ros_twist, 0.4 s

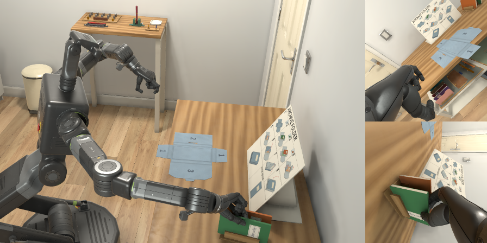R 562 -725 95, 63 -44 -64, 56 83 -2, 2, tips 15 39 124, 23 56 125, 6 56 125, -10 40 64, -21 39 57. L 455 116 152, 11 -7 -99, -81 57 -13, 35, tips 15 -12 111, 15 -81 112, 6 -44 74, -10 -40 66, -21 -39 60. Base. Camera 10 -1590 1098, 29 80 -53, 95 -32 5

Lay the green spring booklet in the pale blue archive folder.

right_twist: {linear: {x: -0.016, y: 0.020, z: 0.167}, angular: {x: -0.04, y: 0.02, z: 0.04}}
right_gripper: {position: 0.000}
right_thumb: {thumb_x: 0.000, thumb_y: 0.000, thumb_z: 0.000}
right_index: {index_x: 0.000, index_y: -0.002, index_z: -0.001}
right_middle: {middle_x: 0.000, middle_y: 0.000, middle_z: 0.000}
right_ring: {ring_x: 0.000, ring_y: 0.000, ring_z: -0.011}
right_little: {little_x: 0.000, little_y: 0.001, little_z: -0.007}
left_twist: {linear: {x: 0.000, y: 0.000, z: 0.000}, angular: {x: 0.00, y: 0.00, z: 0.00}}
left_gripper: {position: 0.035}
left_thumb: {thumb_x: 0.000, thumb_y: 0.000, thumb_z: 0.000}
left_index: {index_x: 0.000, index_y: 0.000, index_z: 0.000}
left_middle: {middle_x: 0.000, middle_y: 0.000, middle_z: 0.000}
left_ring: {ring_x: 0.000, ring_y: 0.000, ring_z: 0.000}
left_little: {little_x: 0.000, little_y: 0.000, little_z: 0.000}
cmd_vel: {linear: {x: 0.000, y: 0.000}, angular: {z: 0.000}}
